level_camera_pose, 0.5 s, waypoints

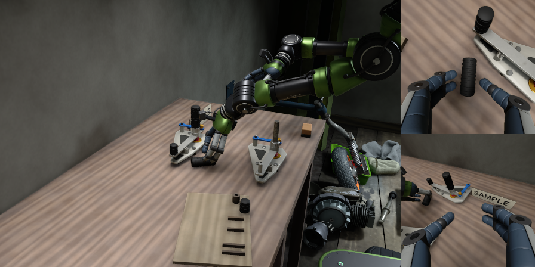R 169 418 1323, -81 57 -12, -15 0 99, 49, tips 0 -34 145, 12 33 146, -12 33 146. L 22 553 1070, -41 91 -9, -20 0 98, 41, tips 0 30 145, 12 -29 147, -12 -29 147. Base. Camera 596, 0 41 91, 100 0 0
R542604581419557488485500599049t500500500i500500500m500500500 L506638517459591491480500598041t500500500i500500500m500500500 B500500500

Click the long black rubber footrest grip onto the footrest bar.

R542605581419557487485500599050t500499500 L506644517459591491479500598042t500501499i500499500
